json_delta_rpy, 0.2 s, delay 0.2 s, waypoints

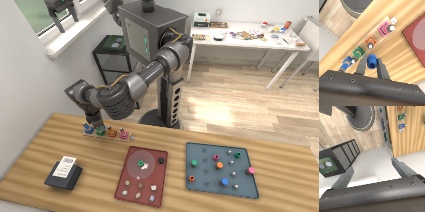R 390 -228 1351, 1 -9 -100, 79 61 -5, 110. L 519 135 943, 0 0 -100, 23 97 0, 27. Base. Camera 522 675 1646, -39 -50 -78, -78 63 -2

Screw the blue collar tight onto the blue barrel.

{"right": {"position": {"x": -0.6, "y": -0.2, "z": 0.0}}, "left": {"position": {"x": 72.9, "y": -116.4, "z": 1.9}, "rotation": {"roll": 0.2, "pitch": -0.2, "yaw": 4.7}, "grip": 0.00}, "base": {"forward": 0.6, "left": 0.0, "turn_left": 0.0}}
